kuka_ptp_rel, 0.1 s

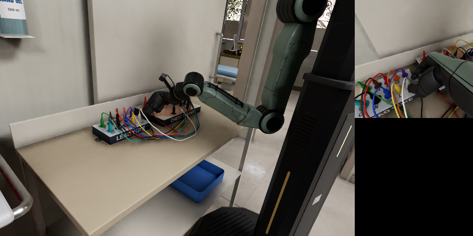R joints -64 -5 122 -34 -78 95, 389 398 71, 22 60 -77, 93 -36 -2, 8, tips 19 37 148, 22 74 150, 8 54 77, -14 51 69. Torso joints 608. Base. Camera -378 748 424, 76 -51 -40, -52 -85 9

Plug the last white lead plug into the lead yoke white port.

PTP_REL {A1 -0.02, A2 0.42, A3 2.51, A4 0.22, A5 -2.44, A6 -1.64}
GRIP(21.1)
SET_thumb({thumb_x 1.2, thumb_y -2.9, thumb_z 0.0})
SET_index({index_x -0.2, index_y 3.3, index_z -0.3})
SET_middle({middle_x 0.0, middle_y 1.2, middle_z -1.7})
SET_ring({ring_x 0.1, ring_y -0.8, ring_z 1.8})
